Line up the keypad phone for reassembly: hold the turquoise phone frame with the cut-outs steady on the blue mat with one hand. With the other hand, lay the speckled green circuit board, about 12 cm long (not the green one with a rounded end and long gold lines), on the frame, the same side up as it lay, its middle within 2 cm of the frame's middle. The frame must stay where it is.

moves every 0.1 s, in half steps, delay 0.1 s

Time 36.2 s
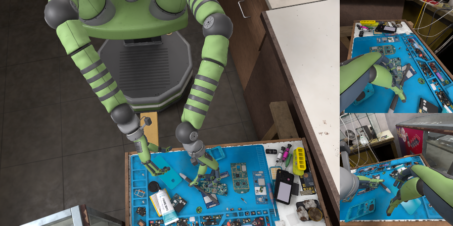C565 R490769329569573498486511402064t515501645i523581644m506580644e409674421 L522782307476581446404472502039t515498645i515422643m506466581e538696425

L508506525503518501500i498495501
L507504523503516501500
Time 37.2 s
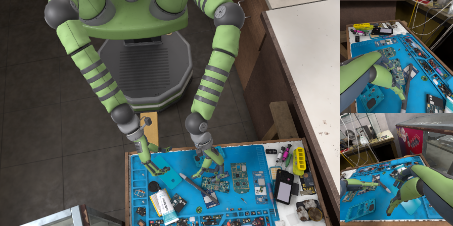C565 R490769329569573498486511402064t515501645i523581644m506580644e409674421 L525779312468581450405472514041t515498645i514418644m506466581e545690429

hold
L499498503i500501499
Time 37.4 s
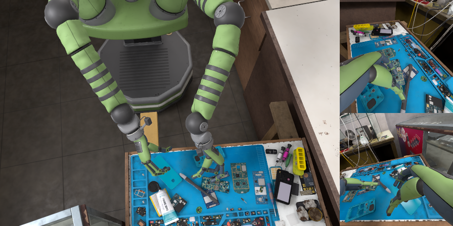C565 R490769329569573498486511402064t515501645i523581644m506580644e409674421 L525778312468581450405471514039t515498645i515421644m506466581e545690429

R500498500 Lt500498500i500504499
R512498498 L508494499502498499500t500492501i500509500
R526498496 L522488495502496499500t500488501i500512500
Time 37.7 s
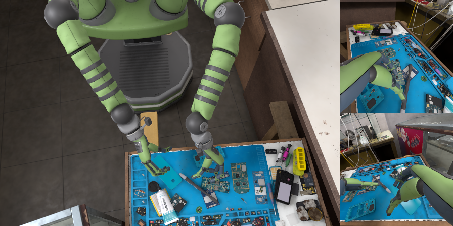C565 R490769329569573498486511402064t515501645i523581644m506580644e409674421 L525778312468581450405471514038t515497645i515422644m506466581e545690429

R548500491 L541484489504492499500t499488501i500506500
R565500486499498498500 L556482484504488501500t499496500i500503499m500501499
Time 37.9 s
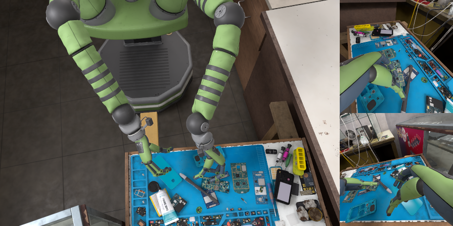C565 R493769328569573498486511402064t515501645i523581644m506580644e413676421 L527777311469581450405471512026t516490646i515432644m506466581e545691429

R582502482 L571484479506484500500t499499500i500502500m500501500
R590504480499498496500 L577488478506484500500t499499500i500501500
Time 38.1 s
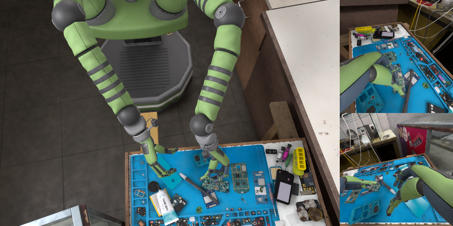C565 R499769327569572498486511402064t515501645i523581644m506580644e417680421 L533776310471582451405471508024t516487646i515433643m506465580e545693428

R595508480 L574494481506486498500t499496501i500502500m501501498
R590514480496500495500 L562498484506486498500t499498500i500501500m501501501
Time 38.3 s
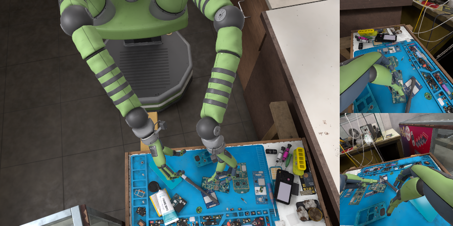C565 R506770325569572499487511401064t515501645i523581644m506580644e421683421 L538775308473583451404471504024t516488646i515434644m506465580e545694428

R583516484496498495500 L544502488504490499500m500501501
R567518485 L529500493502492499500t499498500i500503500m500501498
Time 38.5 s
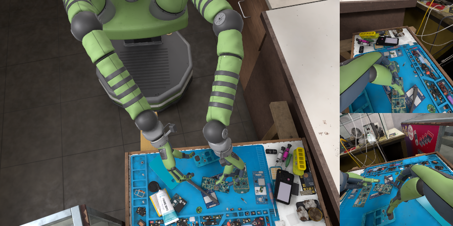C565 R517771323570571498488510401064t515501645i523581644m506580644e429694421 L546775306476584452404471498022t516487647i515434643m507465580e544699426

R547516489499500496500 L514500498t499498500i499500500m500501500
R530514495499500496500 Li500501500
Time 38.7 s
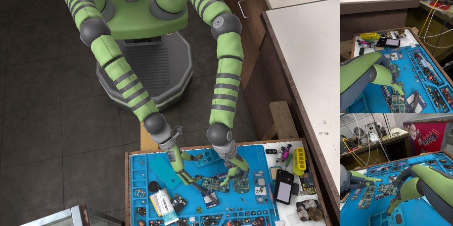C565 R523773321571570499488510401064t515501645i523581644m506580644e433701421 L549776305477584452404471496021t516486647i515436643m506465580e543700426

Lt499496500i500502499m500501498
R503502501 Lt498500500i501500500m500501501
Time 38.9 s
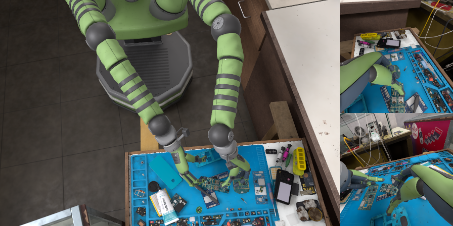C565 R525774321572570499488510401064t515501645i523581644m506580644e434703421 L549776305477584452404471496021t516486647i515435644m506465580e543700426

Lt499497500i500502499m500501499
Li500502500m501501497
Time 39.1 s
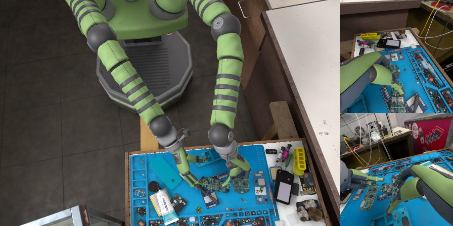C565 R526775321572569498489510401064t515501645i523581644m506580644e434704421 L549776305477584451404471496020t516485647i515437643m506465580e543700426

Lm501500496
Lt499497500m501500496
Lt499499500i500496501m500501501
L498496501m500502503
